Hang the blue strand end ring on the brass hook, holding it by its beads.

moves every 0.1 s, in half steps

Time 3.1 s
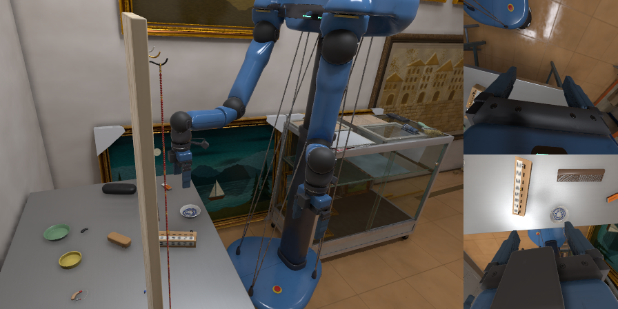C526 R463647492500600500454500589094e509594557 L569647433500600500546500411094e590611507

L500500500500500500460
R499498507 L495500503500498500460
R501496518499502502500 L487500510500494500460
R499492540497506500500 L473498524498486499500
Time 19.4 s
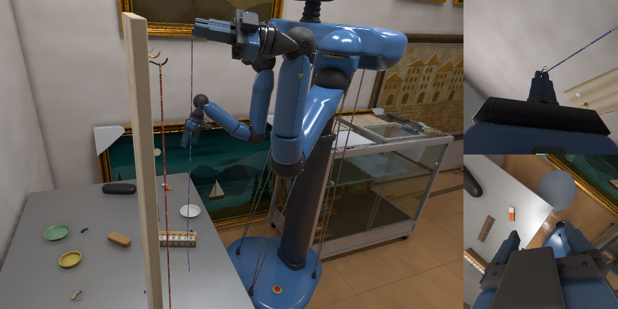C526 R456658598475597499541512590094e540640601 L483508414402490481508566425003e547593438

L517502373521488493500
L515502382519488495500
L515502392520490498500
L513502400520490498500
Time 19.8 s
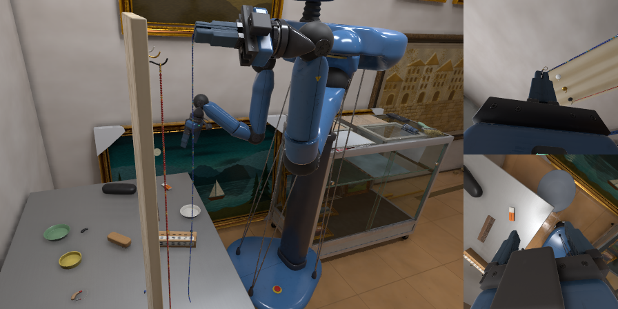C526 R456658598475597499541512590094e540640601 L486509390403496474515575436003e554586430

L511502409517492498500
L510500421516492500500
L509500431514492498500
L508500442513494500500
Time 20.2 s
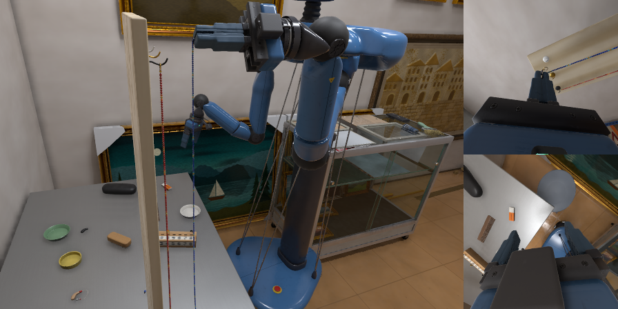C526 R456658598475597499541512590094e540640601 L488509370405502468519583448003e558578425

L507500449510494500500
L507500459507494501500
L504500470506496502500
L502500478504498501500
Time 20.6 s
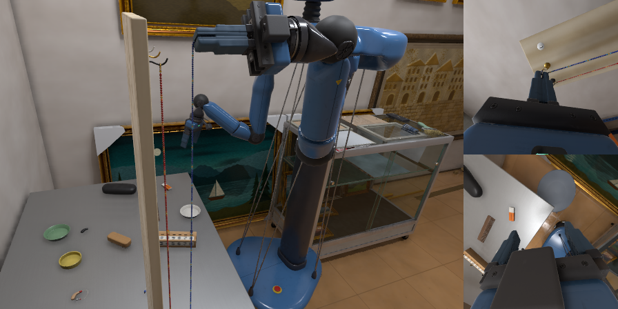C526 R456658598475597499541512590094e540640601 L489509361406503465520586453003e559574423

L503500487503498500500
hold
hold
L500498500
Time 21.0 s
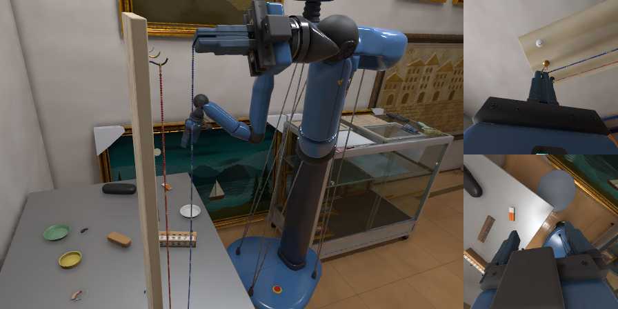C526 R456658598475597499541512590094e540640601 L489509360407504465521586454003e560574423

hold
L500500500
hold
hold
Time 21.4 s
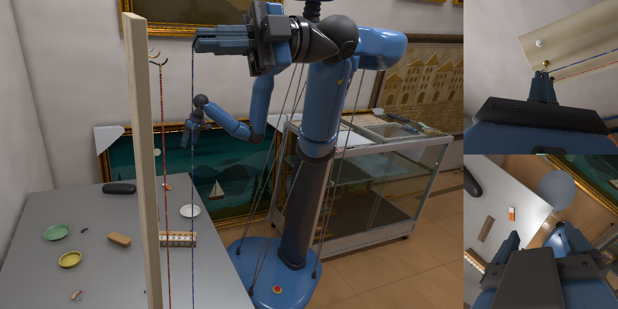C526 R456658598475597499541512590094e540640601 L489509360407504465521586454003e559573423

hold
hold
hold
hold
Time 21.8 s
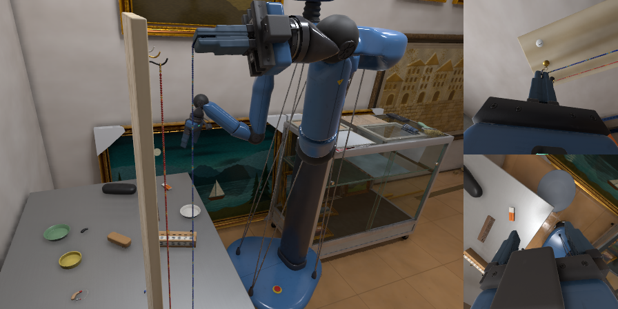C526 R456658598475597499541512590094e540640601 L489509360407504465521586454003e559573423

hold
hold
hold
hold
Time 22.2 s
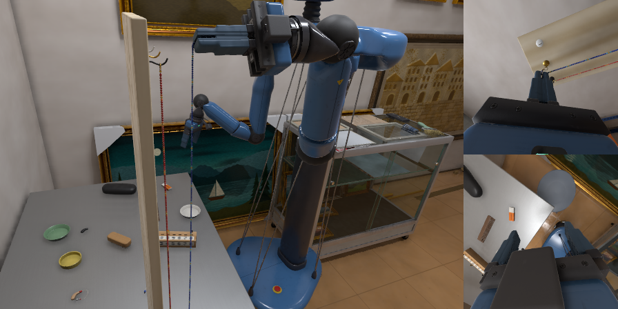C526 R456658598475597499541512590094e540640601 L489509360407504465521586454003e559573423

L498498499
L495498496
L492500494
L489500488
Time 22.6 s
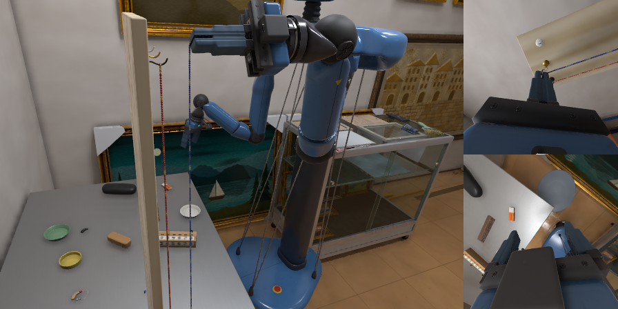C526 R456658598475597499541512590094e540640601 L488509359407504465521586454003e559573423

L484498485
L481500482
L483500483
L484500485
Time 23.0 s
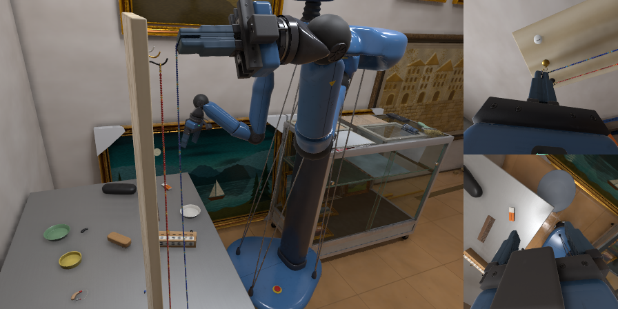C526 R456658598475597499541512590094e540640601 L484509355406504465521586454003e557570422

L487498487
L490498490
L493498492
hold
